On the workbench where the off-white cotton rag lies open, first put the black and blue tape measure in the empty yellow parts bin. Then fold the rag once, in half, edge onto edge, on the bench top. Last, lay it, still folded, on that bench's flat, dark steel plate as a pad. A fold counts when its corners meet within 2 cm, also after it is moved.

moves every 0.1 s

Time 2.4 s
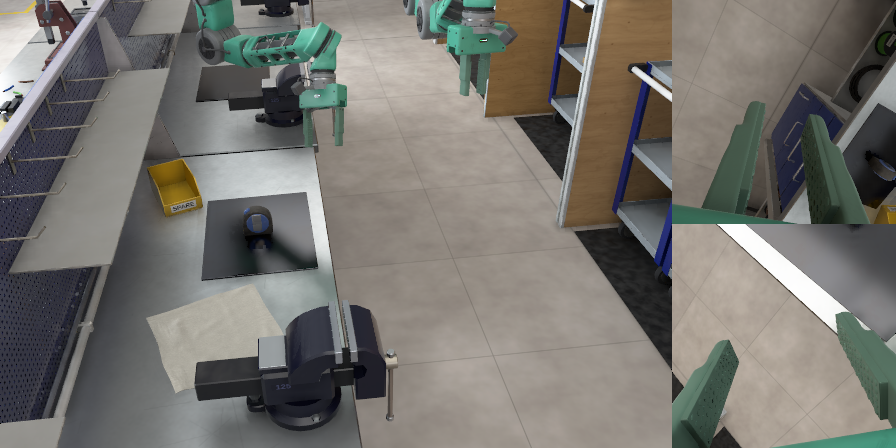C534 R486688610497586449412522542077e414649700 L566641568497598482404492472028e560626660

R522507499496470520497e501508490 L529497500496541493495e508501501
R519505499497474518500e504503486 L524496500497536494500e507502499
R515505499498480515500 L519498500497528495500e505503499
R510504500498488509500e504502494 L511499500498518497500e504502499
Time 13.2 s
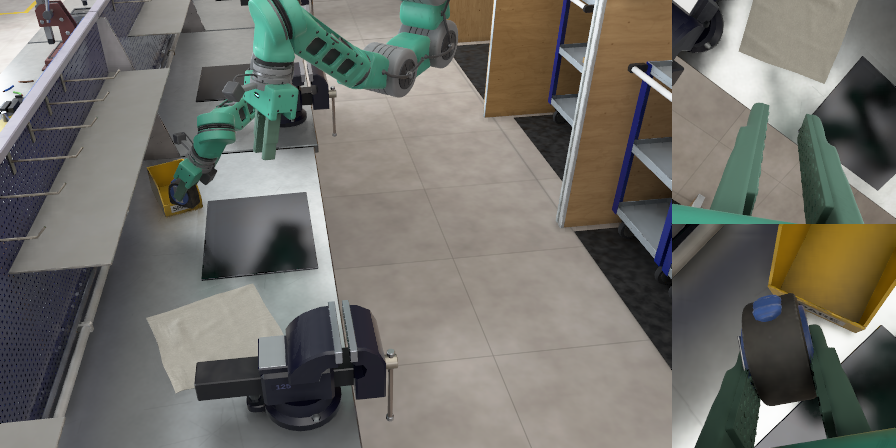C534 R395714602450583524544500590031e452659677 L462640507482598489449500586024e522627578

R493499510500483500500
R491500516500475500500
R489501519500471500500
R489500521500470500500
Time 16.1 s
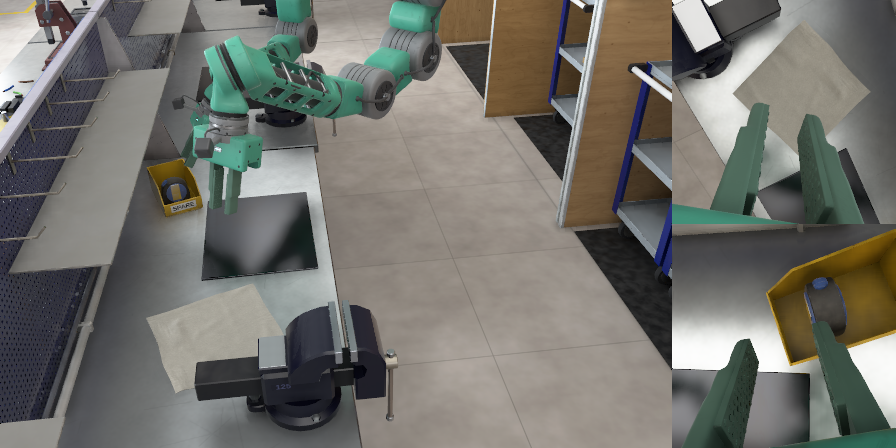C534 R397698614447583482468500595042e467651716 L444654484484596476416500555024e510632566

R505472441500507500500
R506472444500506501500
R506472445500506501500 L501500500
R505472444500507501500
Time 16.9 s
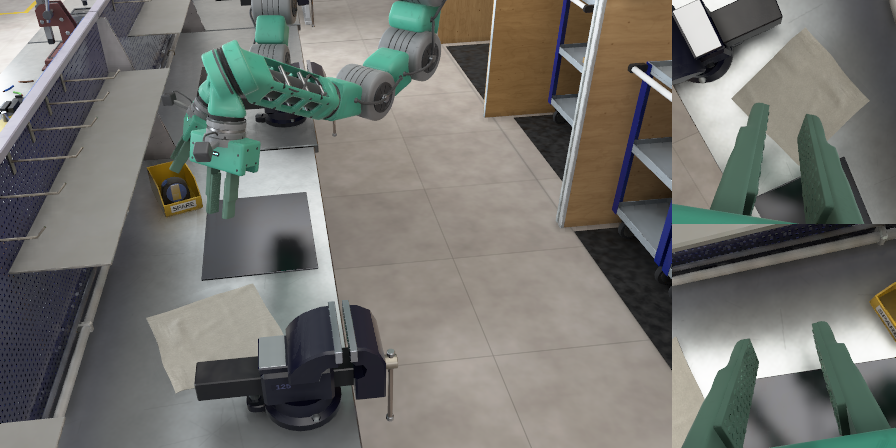C534 R402676571442581492486500599042e451654668 L443655483484595474415500553024e509633565

R505471444500506501500
R505472445499506501500
R505473448499506501500
R504477454499505501500
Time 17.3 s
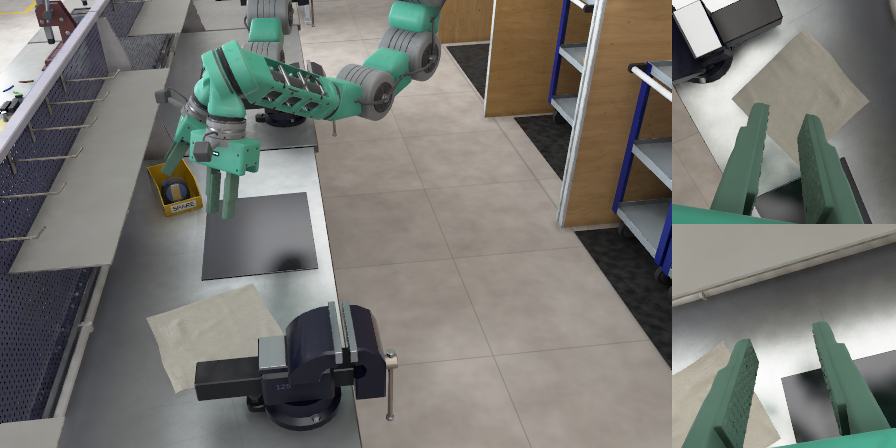C534 R404666550440580497495500600042e450644644 L444654482484595474415500553024e509633565

R503480463500504501500
R502489478
R501495492500501500500
hold
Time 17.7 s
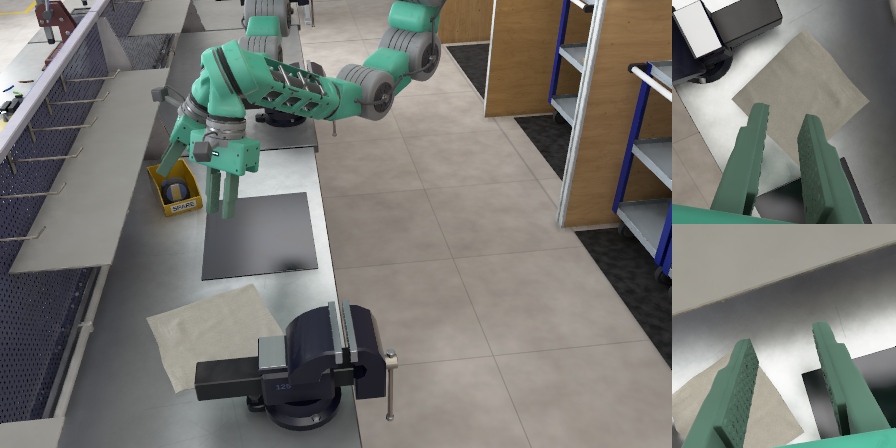C534 R405661542440580499498499600042e450637633 L443655482484595474415500553024e509633565

hold
hold
R499501500 L500501500
R500505500 L500505500
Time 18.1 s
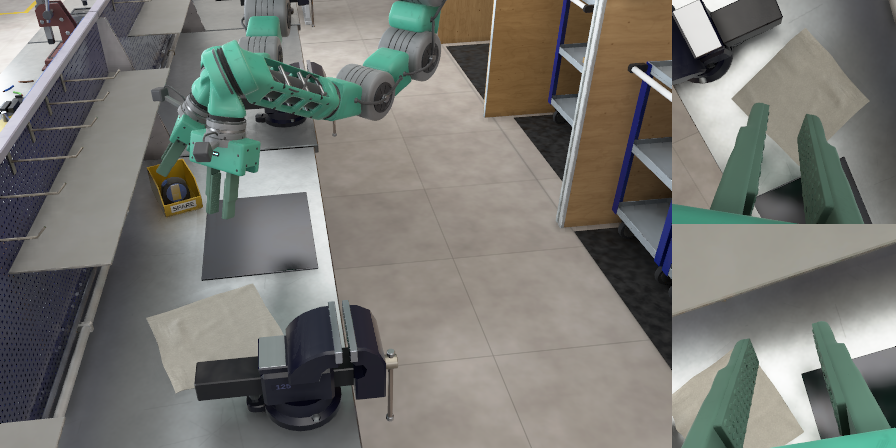C534 R405662542440580499498500600042e450637633 L444655482484595474415500553024e509633565

R500511500e500516499 L500510500e500510500
R500516500e500524498 L500516500e499517499
R500522500e500528499 L500522500e499524499
R500524500e500526500 L500525500e500525500
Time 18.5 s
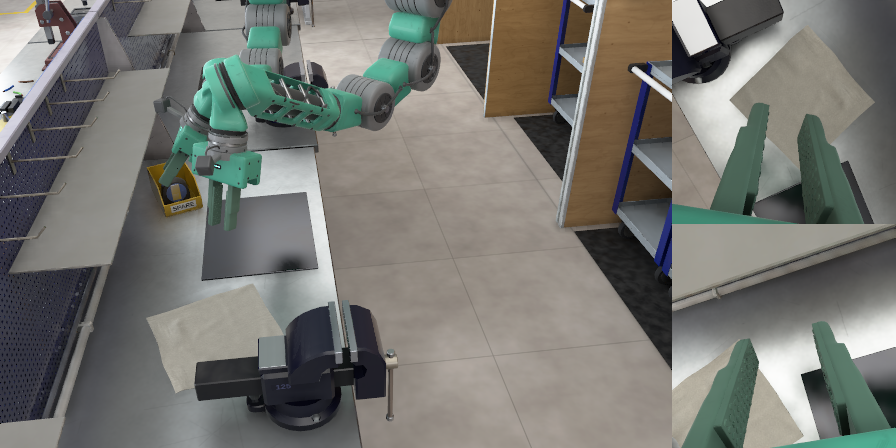C534 R405668542440580499497500600042e450644633 L443662482484595474415500553024e509639565

R500531500e500528501 L500530500e501528501
R500531500e500528501 L500531500e501528501
R500529500e500526501 L500529500e500527501
R500525500e500525501 L500525500e500525500
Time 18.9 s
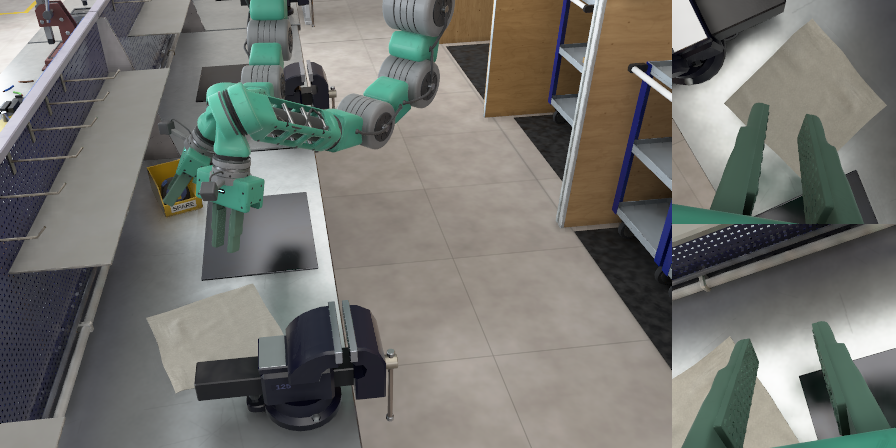C534 R405680542440580499498500600042e450655633 L443673482484595474416500553024e509649565

R500524500e500525501 L500524500e500525500
R500524500e500525500 L500524500e500525500
R500524500e500525500 L500524500e500525500
R500526500e500526501 L500526500e500526500
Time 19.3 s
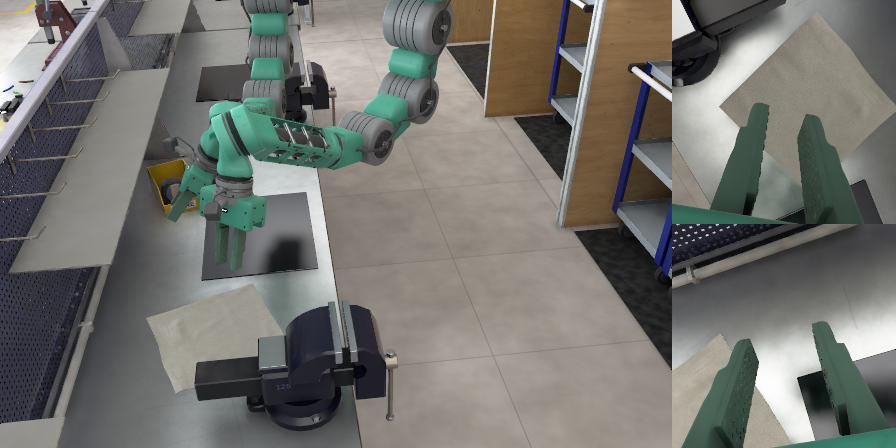C534 R405690542440580499498500600042e450665633 L443683482484595474415500553024e509659565

R500526500e500526501 L500526500e500526500
R500525500e500525500 L500525500e500525500
R500525500e500525500 L500524500e500524500
R500524500e500524500 L500524500e500524500
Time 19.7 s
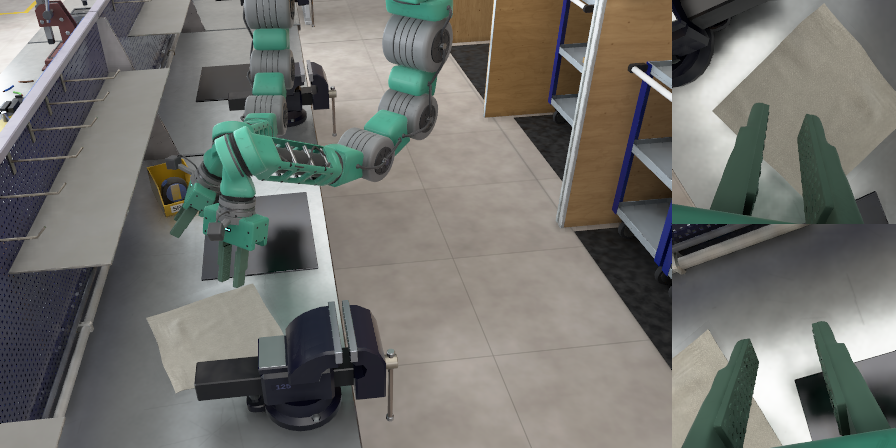C534 R405699542440580499498500600042e450675633 L443692482484595474415500553024e509669565

R500524500e500524501 L500524500e500524500
R500523500e500524500 L500523500e500524500
R500524500e500524500 L500524500e500524500
R500523500e500524500 L500524500e500524500
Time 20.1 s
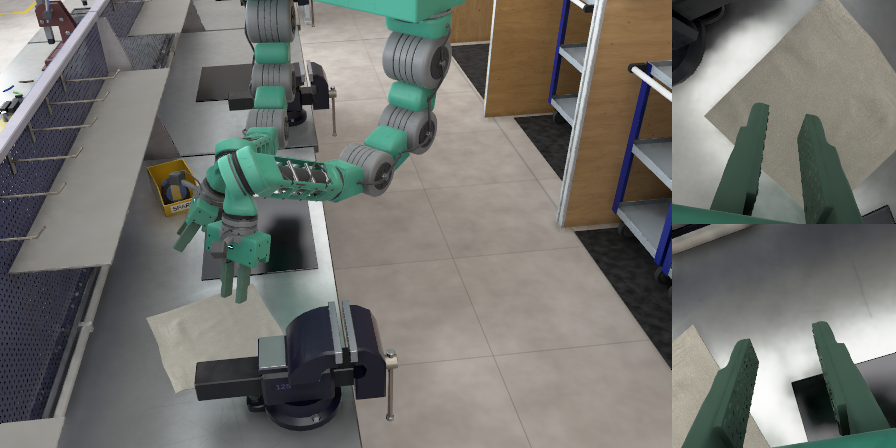C534 R405709542440580499498500600042e450684633 L443702482484595474415500553024e509678565

R500522500e500523500 L500523500e500523500
R500518500e500522499 L500518500e499521499
R500513499e500517499 L500512500e499516499
R500507499 L500507500e499509499
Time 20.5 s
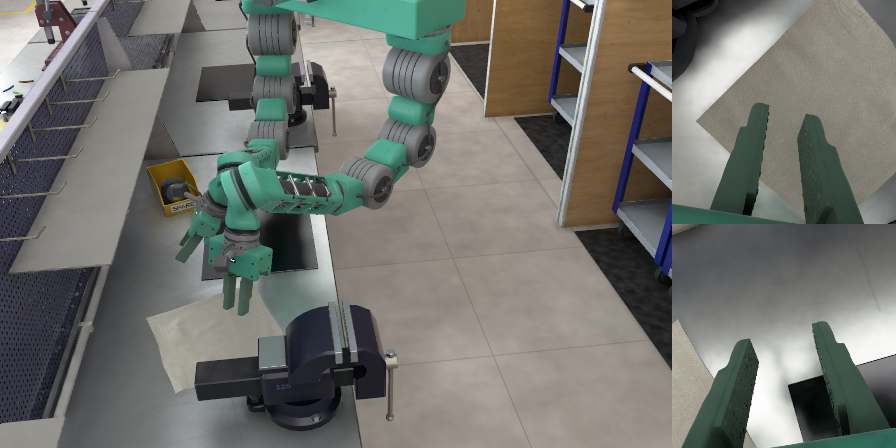C534 R405716542440580499497500600042e450693633 L443709482484595474415500553024e509687565

hold
hold
hold
hold
L500500500
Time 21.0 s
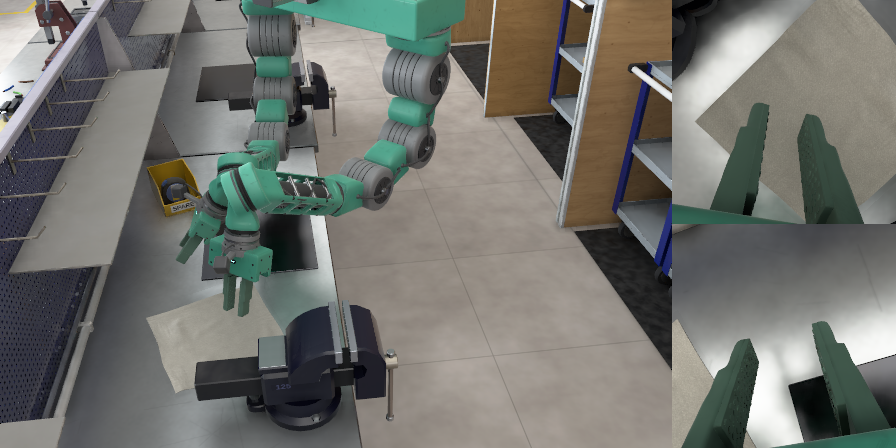C534 R405716542440580499497500600042e450693633 L443709482484595474415500553024e509687565

R499501497499499500497 L498501498
R497502486499495501500 L490505493499505501500
R494504471500489501490 L480511487498511502500
R492506454500483502500 L469516480496519504500
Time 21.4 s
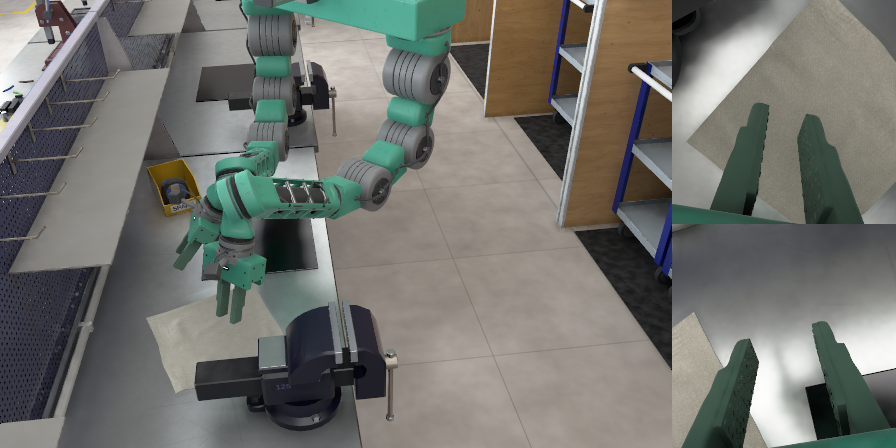C534 R403717535439579493488500599041e449692631 L439712479480595475421500561024e508687564

R490508443499479502484 L461520475495523505500
R490509438499477502500 L457522473495526505500
R491508441499478502494 L459521475496524505500
R493506450499481501500 L466517479497520505500
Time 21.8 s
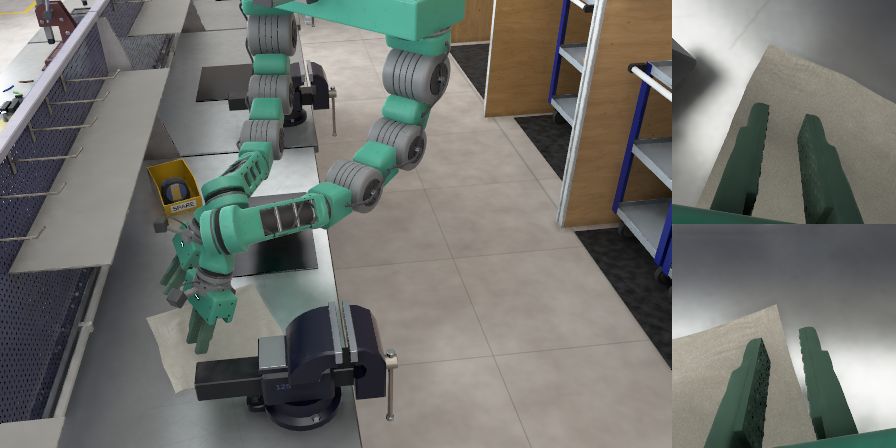C534 R400720512442578476461499592024e447686621 L423720469467592478444500583024e503683556

R495505464498486501500 L476512486497514505500
R498503481 L487507493498508503500
R500502494499497500500
hold
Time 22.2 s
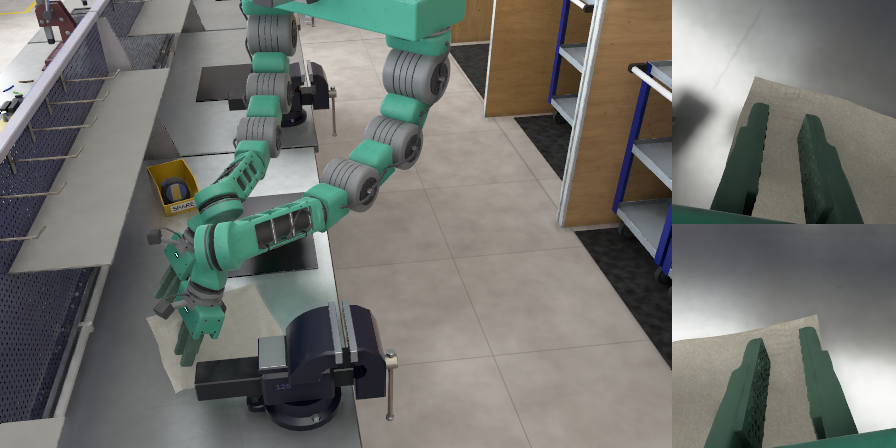C534 R399721505444577469453501588024e446682618 L419722466462590480453500588024e500680552

R500501500
hold
hold
R491509496501500500500 L492508496500501500500
R484516492501499500500 L485515491
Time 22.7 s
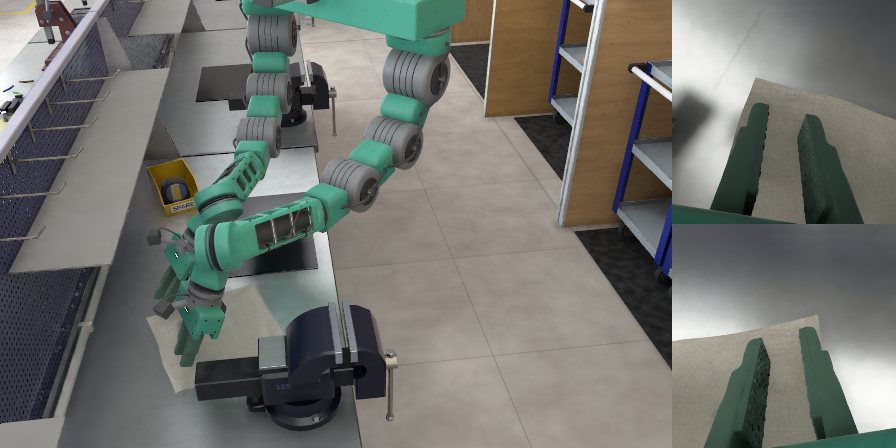C534 R399722505444577469452500588024e445682617 L418723466462590480453500588024e500679552

R481520491 L482519490
R485517492 L485517491
R491518496500500500500 L491519495
R496517498 L495517498
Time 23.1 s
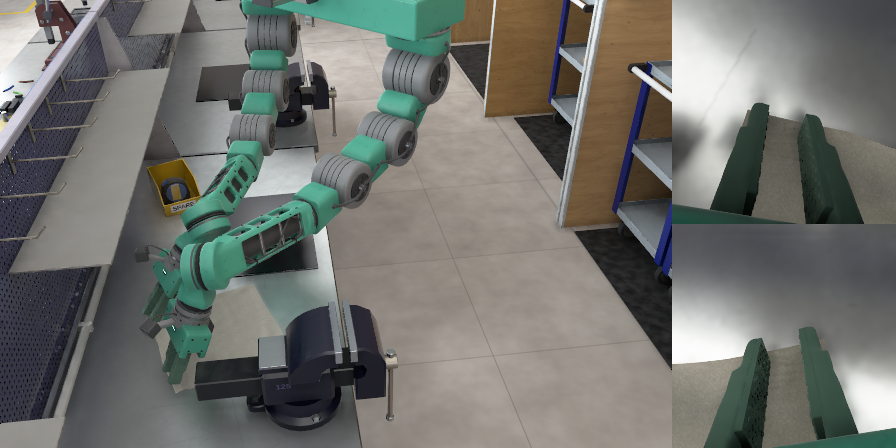C534 R392729502444577470452500588024e443679614 L412730462462590480454500589024e496675548

R499512498500500500492 L498512500500500500492
R500507498 L499507501
R501505498500500500490 L499506503500500500490
R501505498 L499506504
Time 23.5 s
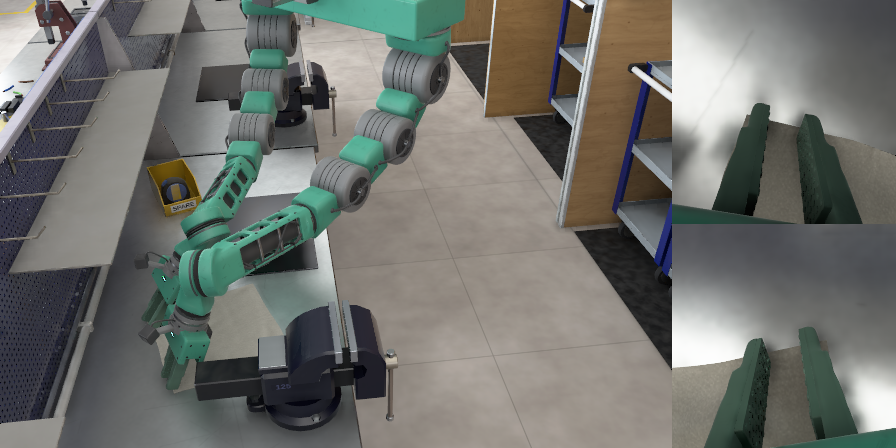C534 R392732500444577469452500588023e442677613 L411732462462590480454500589020e495677548

R501506498 L499506505500500500490
R501505498501500500491 L500506504500500500493
R502505499501500500493 L500506504501500500495
L500505503501500499500
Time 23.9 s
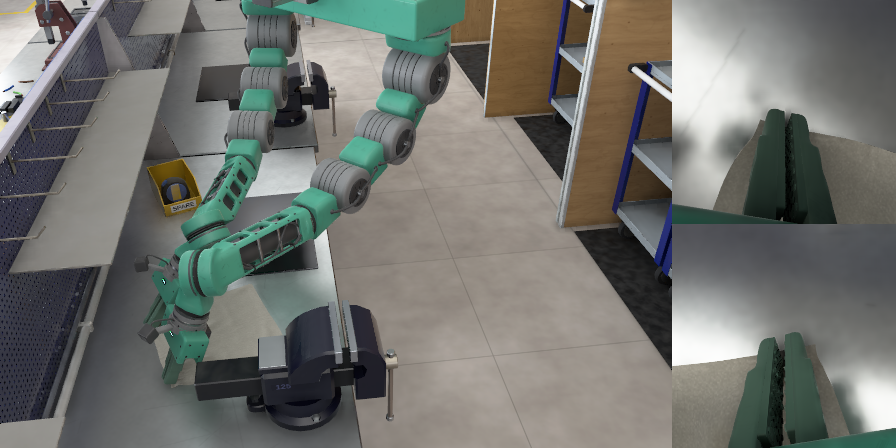C534 R392732499444577470452500588003e442675611 L410733463461590480454500589002e495678549

R501504501500500499495 Le500511500
hold
hold
hold
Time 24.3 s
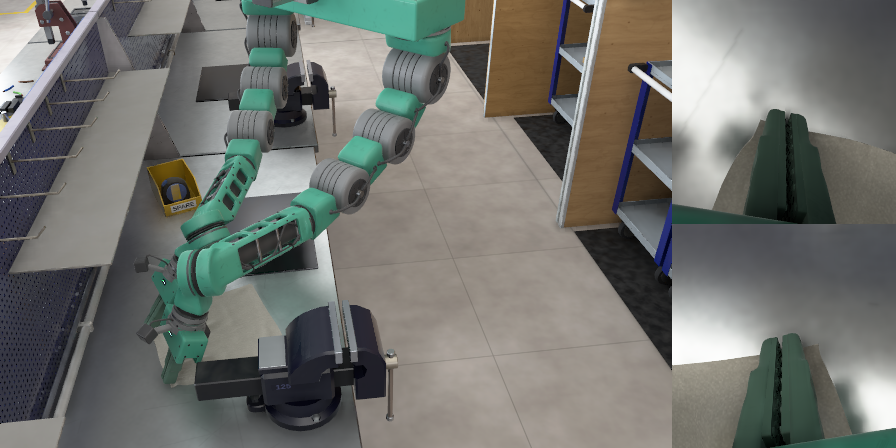C534 R392732499444577469452500588002e442675611 L410733463462590480454500589002e495678549

R504497504 L505497504
R508489505 L509490506
R517479508500500501500 L516480508500499501500
R523473509 L522474509
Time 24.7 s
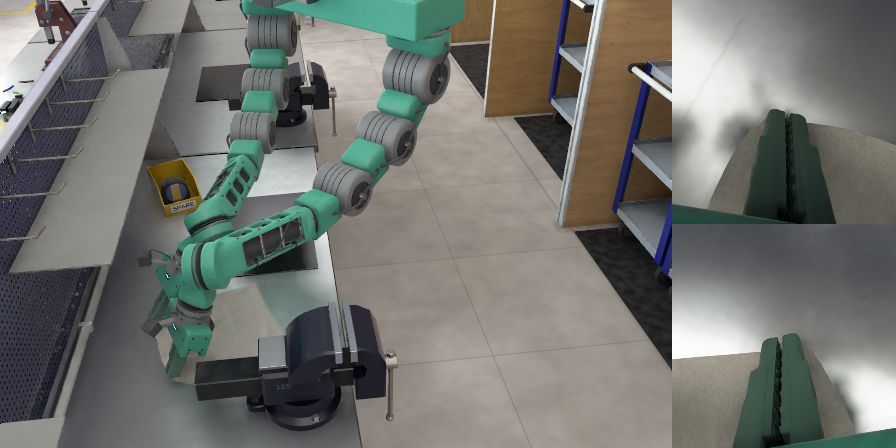C534 R395729501444577469452500588002e444678613 L413730465462590480453500588002e497682551

R527471512500500501500 L527472511499499501500
R528471512500500501500 L528473513500499501500
R528472513500500501500 L527473513500498501500
R528472512500500501500 L527473511500498501500
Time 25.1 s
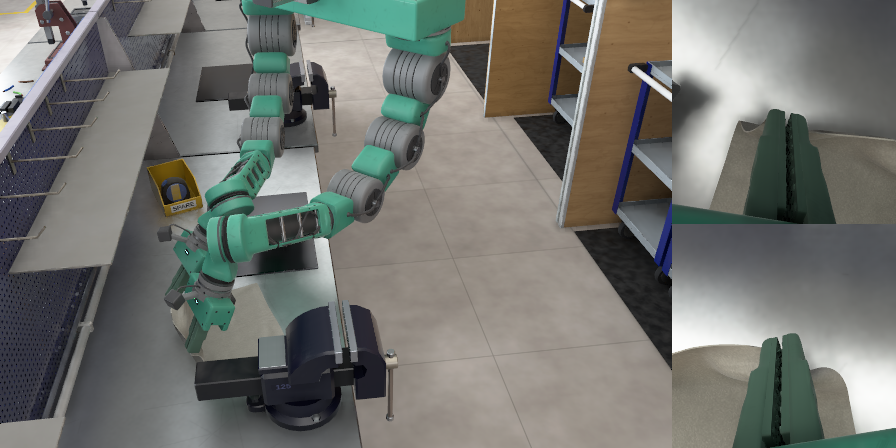C534 R406718505443576469452500587002e449683618 L423719470460589478452500588002e504689556

R530475513499500502500 L529476512499498501500
R532482514 L531483513499498501500
R533498515500500502500 L532497514499497501500
R532511515500500502500 L532511514500497501500
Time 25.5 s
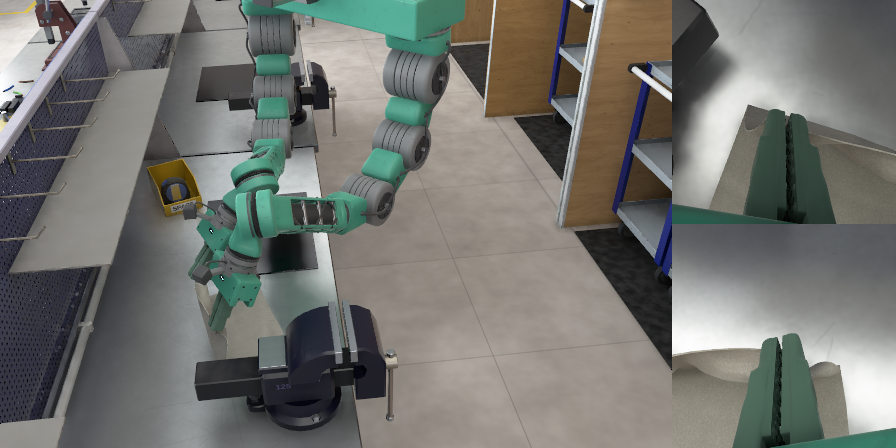C534 R418710511442575468451500587002e454687623 L435712475459588475449500586002e510695561

R529522513 L529521513500498501500
R527525512499499501500 L526524512500498501500
R524526511 L524525510
R522525510 L521524509499499501500
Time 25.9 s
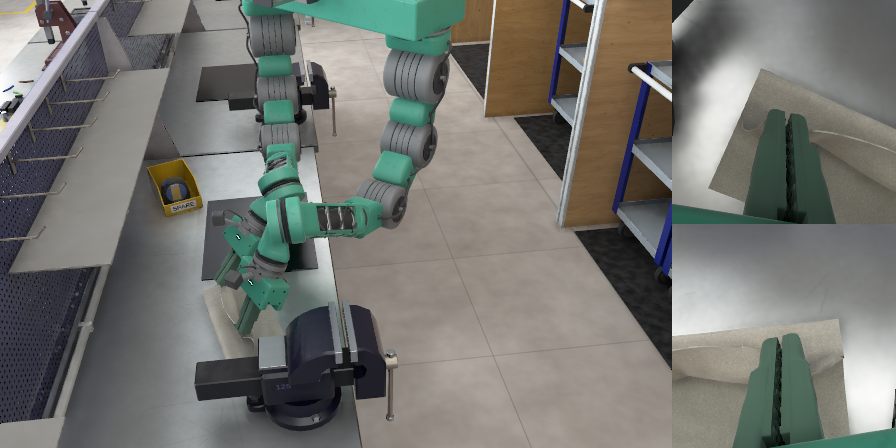C534 R429719516441573467450500587002e458693629 L445721480459587474446500584002e518703569

R519523509500500501500 L519523508
R516520507 L516519506500499501500
R510513504 L510511504
hold
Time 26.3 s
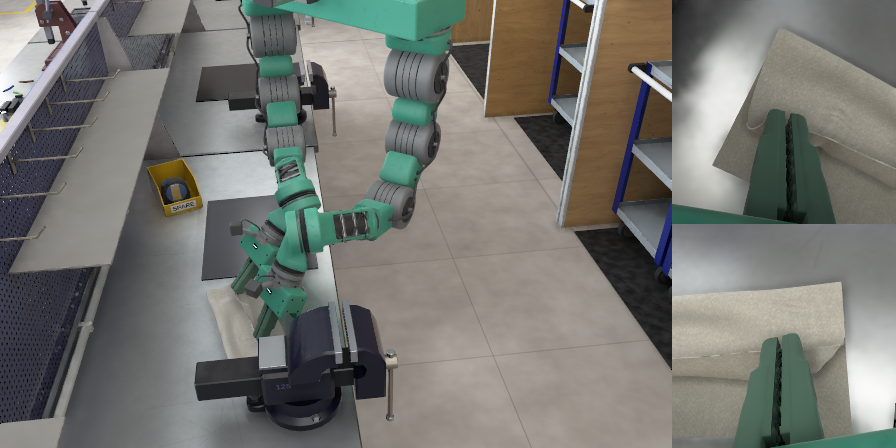C534 R435727519440573467450499587002e460697633 L452728483458587473446500584002e523708575

hold
L499500499
hold
hold
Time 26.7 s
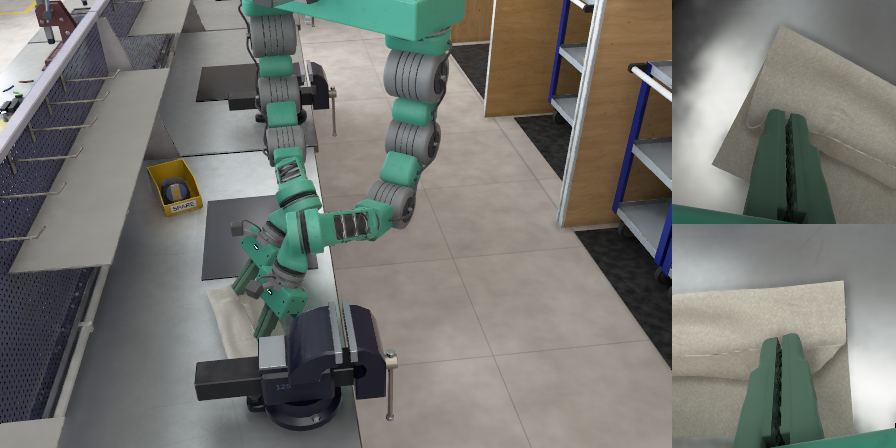C534 R435727519440573467450499587002e460697632 L452728483458587473446499584002e524708575

R503500502 L503500501
R507500504 L507500503
R511500505 L510500505
R512500506500500500510 L511501505500500500508
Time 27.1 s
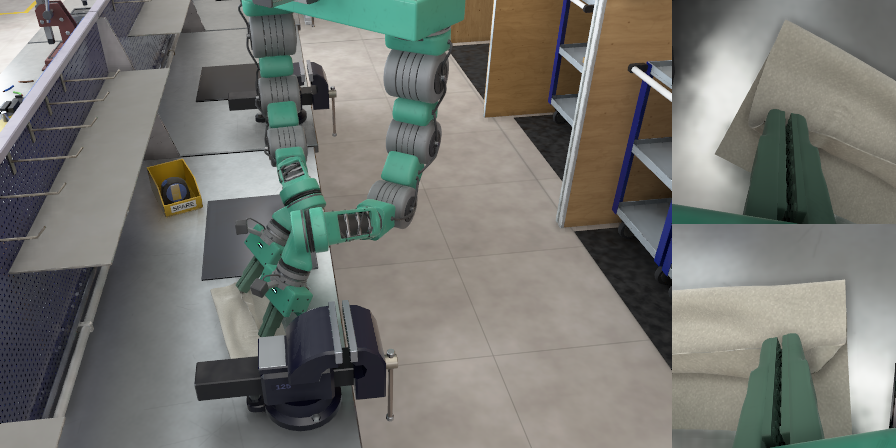C534 R438727520440573467450499587002e461697633 L454728484458587473446499584002e525708576

R509500504500500500508 L508499503
R505499502500500500518 L504498501500500500518
R502497501 L501497501
R501497501500500500523 L500497500500500500522
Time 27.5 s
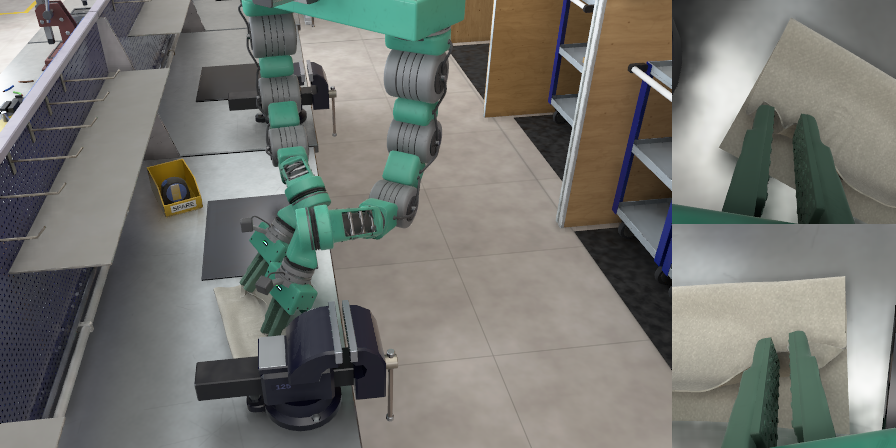C534 R440726521440573466450499587010e462697634 L456727485458587473446500584021e526709578

R501497501 L501497501
R501497501500500500527 L501497501500500500515
R496497499501501497500 L496496498500501499500
R489497497504502492512 L489496495501503497507
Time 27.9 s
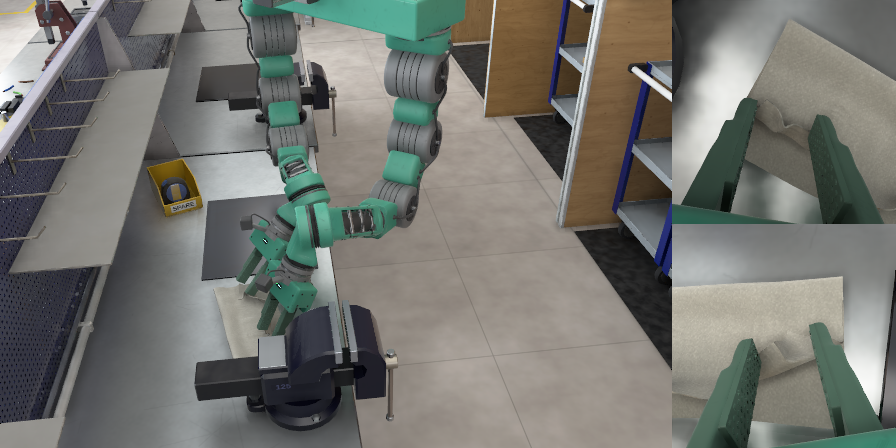C534 R439726522442574468451500587041e462697634 L456726485459587474446500584042e525709577

R483500495506503489500 L484499492502505496500
R483505493506503488500 L483504492503505496500
R490512496506503488500 L490510496502505496500
R497513500506503488500 L497512501502505496500
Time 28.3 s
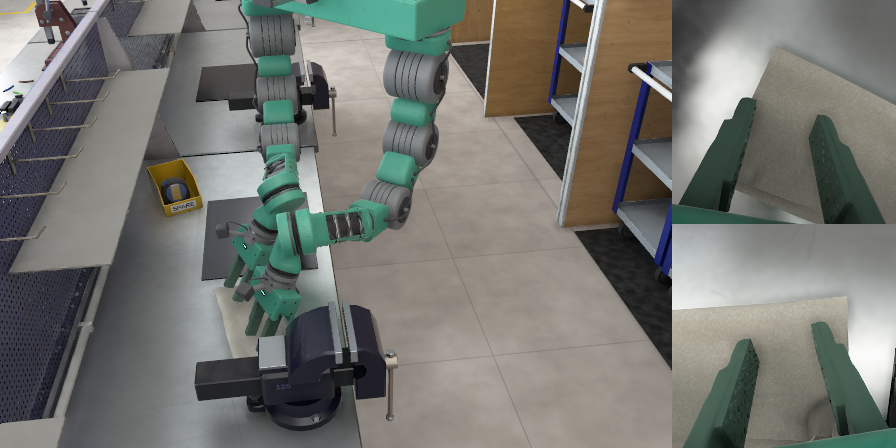C534 R434728519453585476455500589041e458692628 L450728482462590479452500588042e521705571

R506510504505502490500 L504510503502504496500
R512506506504502491500 L509504504502503497500
R519503509503502492500 L514502506501503498500
R524501511503502493504 L517502508501503498504
